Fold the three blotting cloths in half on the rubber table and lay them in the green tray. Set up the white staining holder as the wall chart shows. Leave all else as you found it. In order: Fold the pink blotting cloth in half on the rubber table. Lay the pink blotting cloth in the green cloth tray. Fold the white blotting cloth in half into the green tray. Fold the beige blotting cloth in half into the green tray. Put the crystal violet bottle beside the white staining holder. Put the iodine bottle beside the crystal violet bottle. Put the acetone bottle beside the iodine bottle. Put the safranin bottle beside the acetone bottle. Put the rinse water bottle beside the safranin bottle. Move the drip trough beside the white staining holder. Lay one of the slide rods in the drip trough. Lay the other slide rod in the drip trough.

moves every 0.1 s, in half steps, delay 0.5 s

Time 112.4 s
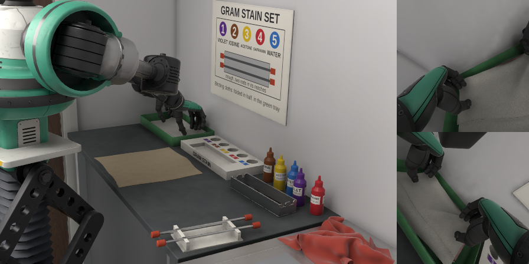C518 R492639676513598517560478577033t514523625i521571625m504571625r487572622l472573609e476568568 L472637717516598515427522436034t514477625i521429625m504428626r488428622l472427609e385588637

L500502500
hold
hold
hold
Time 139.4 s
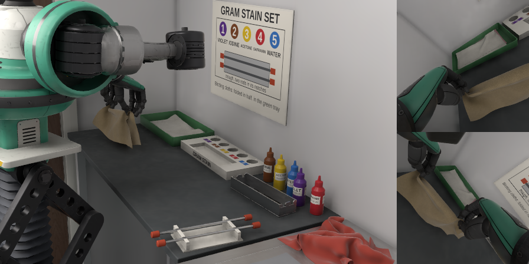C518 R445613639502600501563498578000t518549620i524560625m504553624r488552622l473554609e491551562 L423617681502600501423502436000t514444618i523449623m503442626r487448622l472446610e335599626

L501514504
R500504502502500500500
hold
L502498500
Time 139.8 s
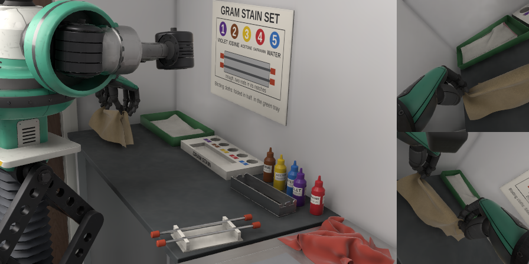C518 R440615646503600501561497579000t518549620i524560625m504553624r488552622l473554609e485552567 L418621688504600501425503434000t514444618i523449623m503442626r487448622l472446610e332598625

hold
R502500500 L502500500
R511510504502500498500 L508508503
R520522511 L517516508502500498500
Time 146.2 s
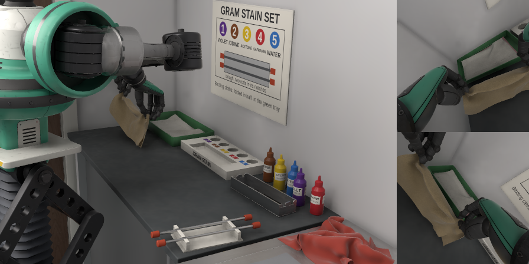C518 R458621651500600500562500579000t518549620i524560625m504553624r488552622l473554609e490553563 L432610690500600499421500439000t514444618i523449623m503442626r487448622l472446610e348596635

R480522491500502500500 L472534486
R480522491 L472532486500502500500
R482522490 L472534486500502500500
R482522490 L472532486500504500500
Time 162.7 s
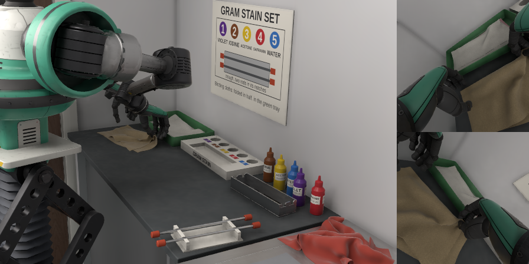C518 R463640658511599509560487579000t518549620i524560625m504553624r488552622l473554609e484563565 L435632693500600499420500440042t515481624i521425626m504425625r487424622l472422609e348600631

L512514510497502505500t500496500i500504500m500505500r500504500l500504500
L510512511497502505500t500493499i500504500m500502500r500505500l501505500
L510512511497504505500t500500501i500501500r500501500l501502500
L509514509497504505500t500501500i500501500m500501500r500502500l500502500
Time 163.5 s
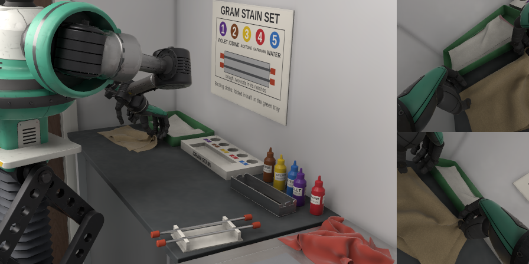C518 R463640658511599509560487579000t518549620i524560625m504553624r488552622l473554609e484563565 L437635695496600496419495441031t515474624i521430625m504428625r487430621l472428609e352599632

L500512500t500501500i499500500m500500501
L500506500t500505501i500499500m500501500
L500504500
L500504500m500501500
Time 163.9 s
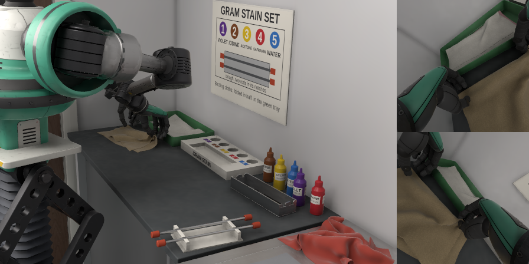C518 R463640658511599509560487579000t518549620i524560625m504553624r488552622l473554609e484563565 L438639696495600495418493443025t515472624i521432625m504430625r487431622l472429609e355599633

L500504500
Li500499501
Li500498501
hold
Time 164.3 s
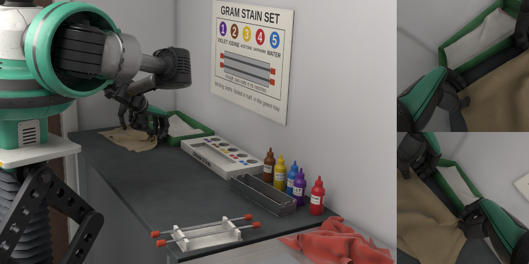C518 R463640658511599509560487579000t518549620i524560625m504553624r488552622l473554609e484563565 L438641696495600495418493443026t515472624i521433625m504431625r487431622l472429609e355599633

hold
L498504498503500495500i500497501
L498504498507500491500t500498500i500500501m500502500r500502500l500502500
L497504496t500496499i500501500m500501500r500507500l500507500
L495502497t500491498i500504499m500503499
R502500500 L495502497t501483495i500509497m500504498r500505500l500505500
L495502497t502478493i499513496m500506498
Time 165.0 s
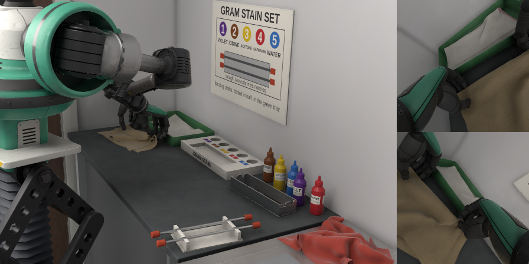C518 R463640658511599509560487579000t518549620i524560625m504553624r488552622l473554609e484563565 L438641696495600496418494443027t515475624i521433625m504432625r487431622l472429609e355599633

L495500497t503477491i499514496m500507498r500502500
L495500497t502483493i500510497m500506499r500502500l501502500
L495500497t502483492i500512496m500505499r500503500l501503500
L495500497t503483492i500514495m500505499r500503500l500504500
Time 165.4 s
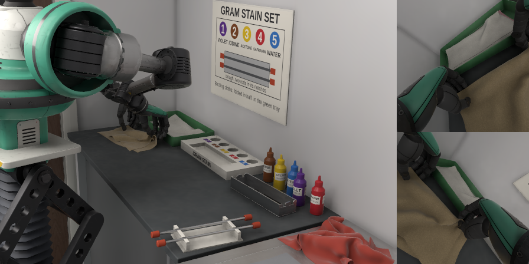C518 R463640658511599509560487579000t518549620i524560625m504553624r488552622l473554609e484563565 L438641696500600499418499442022t515471623i521434625m504434625r487436622l472435610e353600631

L495500497t502483492m501506499r500504500l500504500
L495500497t502482491i499515494
L495500497t502481490i498517494m500506498r500503500l500503500
L495502497
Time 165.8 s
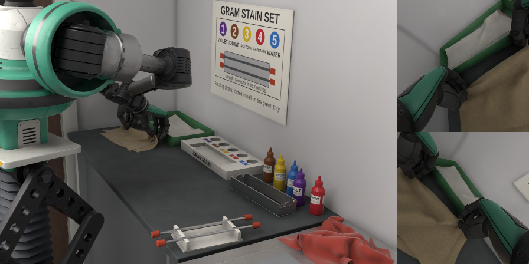C518 R464640658511599509560487579000t518549620i524560625m504553624r488552622l473554609e484563565 L437641695499600499418499442000t516455620i521441624m504441623r487440622l472438610e351601631

L495502497t502480489i498518493m500507497r500502500
L495502497t503479489i499518493l500501500
Lt503478489i499519493
Lr500501500
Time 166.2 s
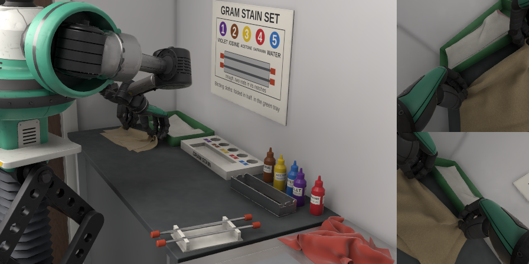C518 R464640658511599509560487579000t518549620i524560625m504553624r488552622l473554609e484563565 L436641695499600499418499442000t517454620i522441624m504443624r487444622l473442610e351601630

Lm501507497l500501500
Lt503477488i499520492r500502500l500502500
Lt503480490i500519493m501507498
L496502499500498498500t502487494i501515495m501505498
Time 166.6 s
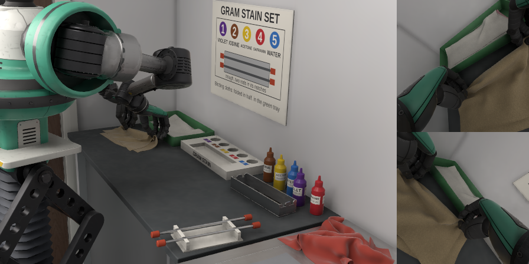C518 R464640658511599509560487579000t518549620i524560625m504553624r488552622l473554609e484563565 L435641694499600499418499442000t516454620i521441625m504444624r487446622l472444610e350601630

L495502497502498498500t501490496i501513496m500504499
L497502494502498498500t499495498i499510497m500502499r500498500l500498500
L497502494502498498500t498504501i499504498m500498500r500494500l500494500
L495502497502498498500t498513503i500497500m500493501r500492499l500491500
L495502497502498498500t498511503i500499500m500496501r500494500l500494500
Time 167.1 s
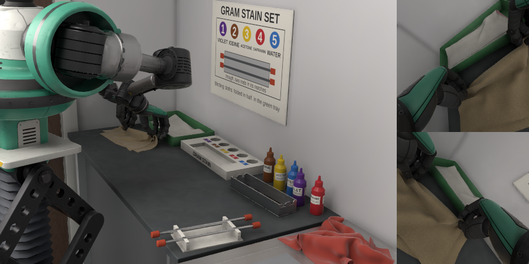C518 R464640658511599509560487579000t518549620i524560625m504553624r488552622l473554609e484563565 L435641694500600499418499442000t517454621i521441626m504444624r487448622l472446610e350601630

L497500496502498498500t499515502i500492500m500492501r500491500l501493500
L497500496502498498500t499509501i500497500m500498500r500496501l500497500
L499500496502496498500t500514501i500493500m500494500r500493500l500493500
L500500498t500508501i500498500m500499500r500498500l500497500
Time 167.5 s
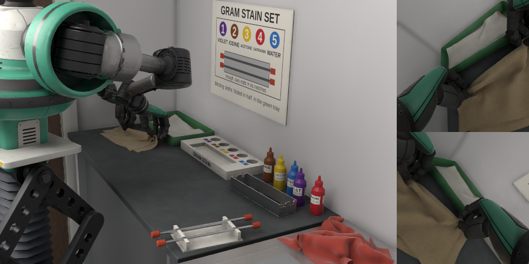C518 R464640658511599509560487579000t518549620i524560625m504553624r488552622l473554609e484563565 L435641693502600500419502441003t516459623i521442625m504442625r487443621l472441610e348602628

L500500498502496500500t500513500i500494500m500494500r500493500l500493500
Lt500508500i500498500m500498500r500498500l500498500
L500502498500496498500t501512499i500493500m500493500r500493500l500493500
L500500498t501507500i500497500m500497500r500497500l500497500
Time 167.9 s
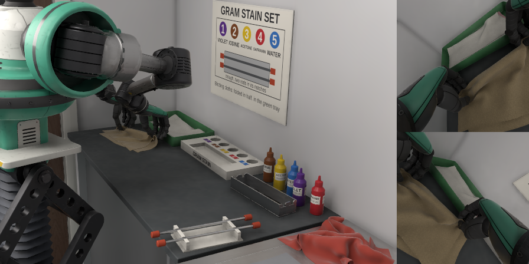C518 R464640658511599509560487579000t518549620i524560625m504553624r488552622l473554609e484563565 L434641693504600502421504439021t514471624i521436625m504436625r487435622l472434610e346602627

L499500496502498498500t501510499i500493500m500493500r500493500l500493499
L500500498502496500500t501507500i500496500m500496500r500496500l500496499
L500500498t501509500i500494500m500493500r500494500l500494500
L500500498500496498500l500496500
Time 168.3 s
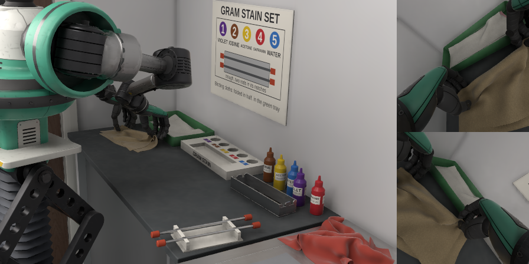C518 R464640658511599509560487579000t518549620i524560625m504553624r488552622l473554609e484563565 L434641693504600502422504437035t514481624i521430625m504431625r487430622l472428610e346603626

Lm500497500
Lt500501500
hold
Lt500498501
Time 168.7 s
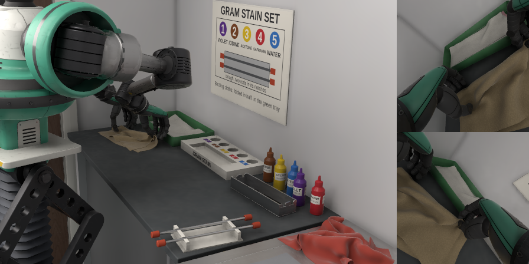C518 R464640658511599509560487579000t518549620i524560625m504553624r488552622l473554609e484563565 L434641692504600503424505436049t515488623i521424625m504424625r487424622l472422609e346603626

Lt500497501
L500496500t500497501
L500490500500500502500t500496500
L500484500t500496500
L500480500498500502500
L493480495t500495500i500503500m500504500r500503500l500503500
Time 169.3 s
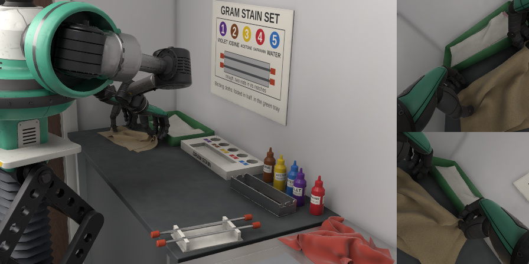C518 R464640658511599509560487579000t518549620i524560625m504553624r488552622l473554609e484563565 L434640692505600503424506435055t515491624i521421625m504421626r487421622l472418609e346603625

L484482490498502502500m500502500r500506500l500506500
L478486485498502502500t501487498i500507499m500504499r500506500l500507500
L475486483496502503500t500497500i500504500m500504500r500503500l500504500
L475488481496502503500t499497500i500505500m500505500r500505500l500505500
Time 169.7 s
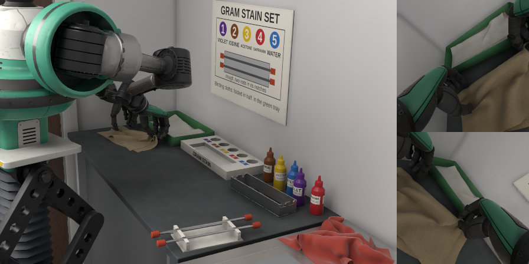C518 R464640658511599509560487579000t518549620i524560625m504553624r488552622l473554609e484563565 L434638692504600502424504435051t515487625i521421625m504421626r487421622l472418609e346603626

L475486483497502505500t499498500i500504500m500505500
L477490481t500497500i500505500m500505500r500505500l500505500
L479498483498502502500t500497500i500504500m500505500r500504500
L480506485498502502500t500497500i500504500m500505500r500505500l500505500
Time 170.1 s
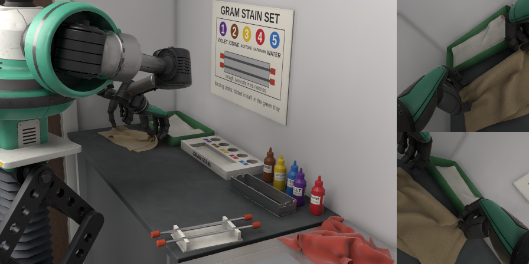C518 R464640658511599509560487579000t518549620i524560625m504553624r488552622l473554609e484563565 L431635690503600501424503435038t516478624i521426625m504424625r487426622l472425609e343602626

L480506485498502502500t500497500i500504500m500505500
L479506483498502502500t500496500i500504500m500505500r500504500l500504500e486502486
L479506483496502503500i500504500m500504500r500503500
L486504486t500496500
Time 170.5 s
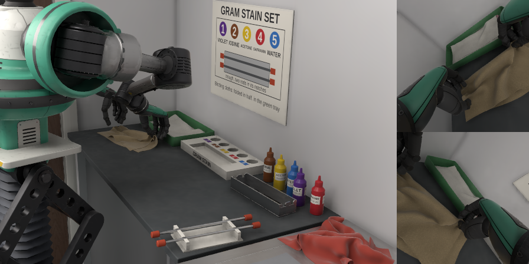C518 R464640658511599509560487579000t518549620i524560625m504553624r488552622l473554609e484563565 L425633685500600499423500437029t515476624i521432625m504431625r487432622l472431609e337601625

Lt500496500
Lt500494498i500503499m500502499
Lt501490497i500506498m500503499
Lt500501500i500499500m501500500
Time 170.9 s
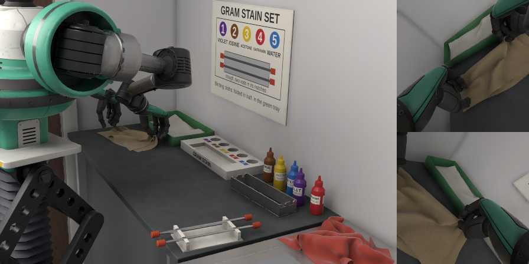C518 R464640658511599509560487579000t518549620i524560625m504553624r488552622l473554609e484563565 L421634683499600498422498437021t515472624i521437625m504437625r487437622l472435609e334601623

L498506500t500499500i500500501m501500500
L498514500500500502500t500495499i500502500m500501500
L498520500t501491498
L500520500t499504502i500497501m499498501
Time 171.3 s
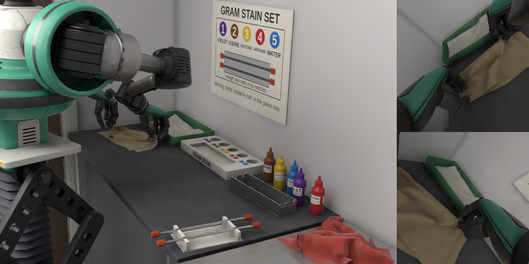C518 R464640658511599509560487579000t518549620i524560625m504553624r488552622l473554609e484563565 L420635681498600497422497438012t515466623i521440625m504439625r487438622l472436609e333601621

L500518498
L500512498i500496501
L500508500
L500506500
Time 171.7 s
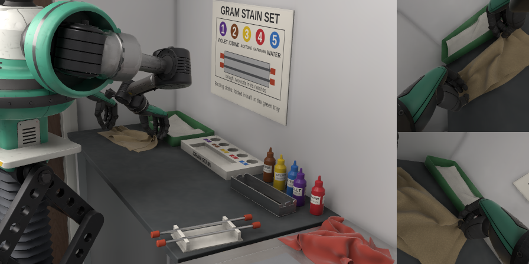C518 R464640658511599509560487579000t518549620i524560625m504553624r488552622l473554609e484563565 L420637682498600497422496438003t516460622i521443624m504441625r487438622l472436609e333602621

L497504496
L494502489498496500500
L491502483498492500500
L491502479500492500500
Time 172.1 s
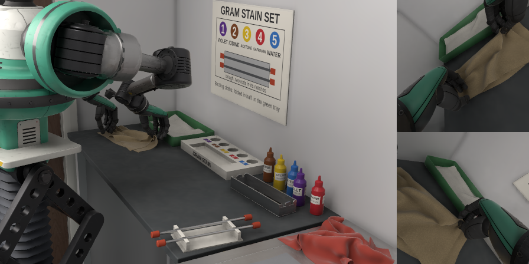C518 R464640658511599509560487579000t518549620i524560625m504553624r488552622l473554609e484563565 L420640681498600497422496438013t515467624i521439626m504438626r487438622l472436609e333602620

L491500479500492502500m501501500
L491500479500490502500
L491502481500490500500
L491502481500490500500
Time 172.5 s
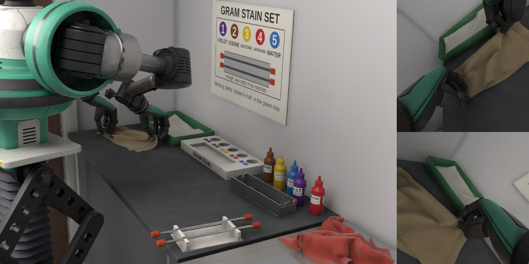C518 R464640658511599509560487579000t518549620i524560625m504553624r488552622l473554609e484563565 L419640680498600497423496436014t515467624i521439626m504438625r487438622l472436609e333602620

L494500485498492500500
L497500490
Li500501499m499500500
hold
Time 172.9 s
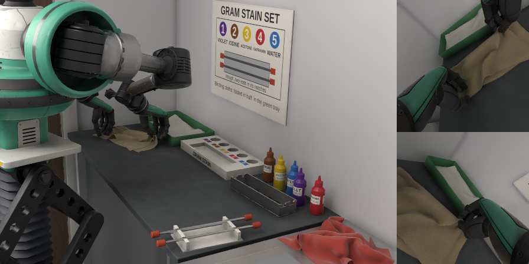C518 R464640658511599509560487579000t518549620i524560625m504553624r488552622l473554609e484563565 L417640676498600497427496431014t515467624i521438626m504439625r487438622l472436609e331603616

hold
L500492500
L500486502502500500500i500500501
L500480502
